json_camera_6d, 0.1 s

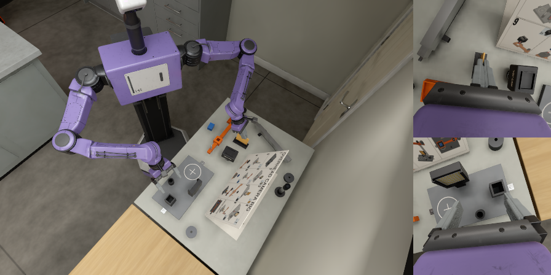R -173 215 1061, 34 75 57, -70 61 -38, 94. L 209 -7 1238, 35 65 67, -54 73 -42, 2. Base. Camera 1166, 5 -47 -88
{"right": {"position": [-0.173, 0.215, 1.061], "rotation": [0.634, 0.270, -0.724, -0.696, 0.608, -0.382], "gripper": 0.094}, "left": {"position": [0.209, -0.007, 1.238], "rotation": [0.767, 0.218, -0.604, -0.540, 0.727, -0.424], "gripper": 0.002}, "base": [0.000, 0.000, 0.000]}

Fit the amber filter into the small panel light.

{"right": {"position": [-0.173, 0.215, 1.061], "rotation": [0.634, 0.270, -0.725, -0.696, 0.609, -0.381], "gripper": 0.094}, "left": {"position": [0.204, -0.022, 1.193], "rotation": [0.746, 0.246, -0.619, -0.576, 0.704, -0.415], "gripper": 0.000}, "base": [0.000, 0.000, 0.000]}
